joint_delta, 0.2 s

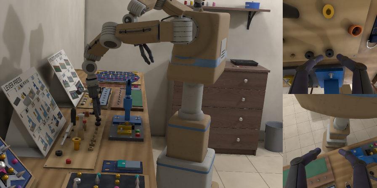R joints 118 2 -111 93 -70 58 90, 256 -80 280, -51 -2 -86, -1 100 -1, 47, tips 0 -33 146, 0 32 146. L joints 86 7 -124 57 -61 25 -108, 420 184 35, -20 -6 -98, 31 -95 0, 34, tips 0 26 146, 0 -25 147. Torso joints 602. Base. Camera -293 1686 562, 31 -92 -24, -94 -33 5

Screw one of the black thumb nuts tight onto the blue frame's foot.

R500500500500500500500501t500500500i500500500 L478488486466518508484501t500500500i500500500
